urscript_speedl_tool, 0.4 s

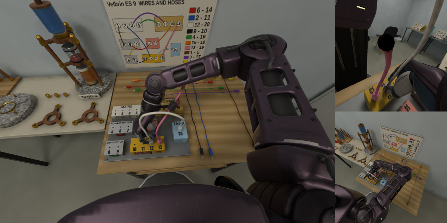R -63 425 153, 23 92 -33, -82 0 -57, 6, tips 13 26 104, 13 52 105, 5 37 61, -8 34 54, -18 33 47. Base. Head -5 57. Camera 511, 0 84 54, 100 0 0

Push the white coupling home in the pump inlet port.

speedl(in_tool([-0.003, 0.003, -0.025, 0.00, 0.00, 0.00]), a=5)
rq_move(226)
set_thumb([0.001, 0.006, 0.001])
set_index([0.001, -0.006, 0.003])
set_middle([0.000, 0.000, 0.000])
set_ring([0.000, 0.000, 0.000])
set_little([0.001, -0.001, 0.003])
set_base([0.000, 0.000, 0.000])
set_head([0.00, 0.00])
